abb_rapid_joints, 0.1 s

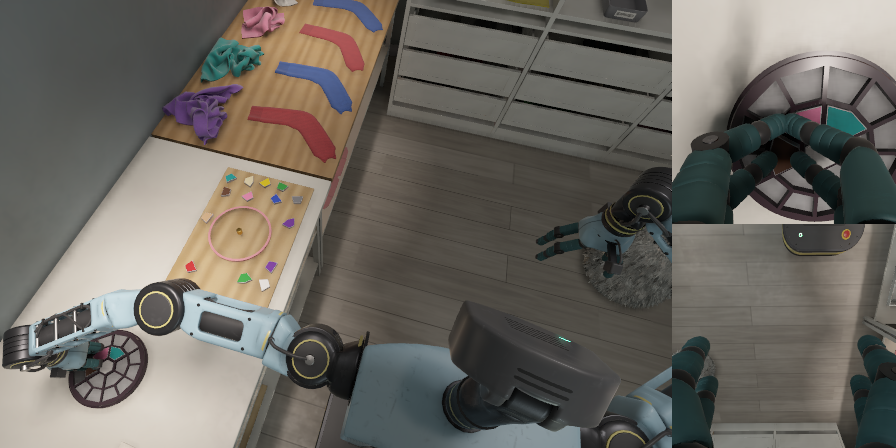R joints 105 52 -72 106 -71 115 150, 412 -212 1091, 0 0 -100, 0 100 0, 112, tips 19 -66 131, 19 66 131, -19 66 131, -19 -66 131. L joints 111 83 98 43 -108 -73 -12, -37 783 816, 9 4 -100, 37 -93 0, 0, tips 19 6 128, 19 -4 128, -19 -13 130, -19 13 131. Torso joints 630. Base. Camera -54 178 1791, 49 12 -86, 28 -96 2
T_ROB_R: MoveAbsJ [104.7,52.0,-72.2,106.4,-71.5,114.9,150.0], vmax, fine, tool0;
T_ROB_R: g_MoveTo 111.7;
T_ROB_R: Set_thumb [18.6,-65.8,131.2];
T_ROB_R: Set_index [18.6,65.7,131.2];
T_ROB_R: Set_middle [-18.6,65.7,131.2];
T_ROB_R: Set_ring [-18.6,-65.7,131.2];
T_ROB_L: MoveAbsJ [110.9,82.8,98.2,43.4,-107.8,-73.4,-12.5], vmax, fine, tool0;
T_ROB_L: g_MoveTo 0.0;
T_ROB_L: Set_thumb [18.6,5.6,127.9];
T_ROB_L: Set_index [18.6,-4.0,127.5];
T_ROB_L: Set_middle [-18.6,-13.2,130.5];
T_ROB_L: Set_ring [-18.6,13.3,130.5];
Set_torso [630.2];
Set_base [0.0,0.0,0.0];

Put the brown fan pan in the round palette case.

T_ROB_L: MoveAbsJ [111.0,83.0,98.8,43.4,-108.4,-72.9,-12.5], vmax, fine, tool0;
T_ROB_L: Set_thumb [18.6,-12.2,116.9];
T_ROB_L: Set_index [18.6,23.0,107.5];
T_ROB_L: Set_middle [-18.6,22.8,105.5];
T_ROB_L: Set_ring [-18.6,-23.7,105.5];
